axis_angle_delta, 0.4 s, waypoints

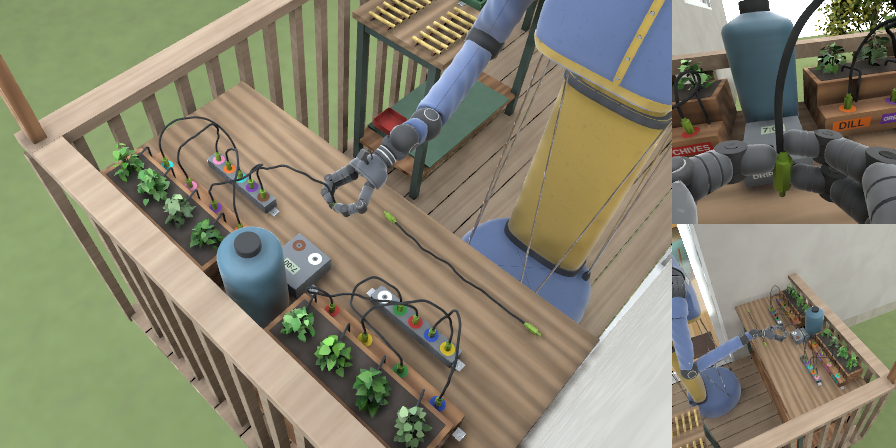R 723 -327 961, 95 -9 -31, -14 -98 -16, 6, tips 0 -17 158, 15 7 159, -15 15 159. Base. Camera 1377 341 2195, -41 -41 -81, -70 71 0

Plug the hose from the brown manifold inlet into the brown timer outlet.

position: 9.0 -1.8 -3.1; rotation: -0.69 -0.72 -0.08 13.7; gripper: 0.0; thumb: 0.0 2.2 -1.4; index: 0.0 -1.9 -1.2; middle: 0.0 -1.7 -1.0
base: 0.0 0.0 0.0
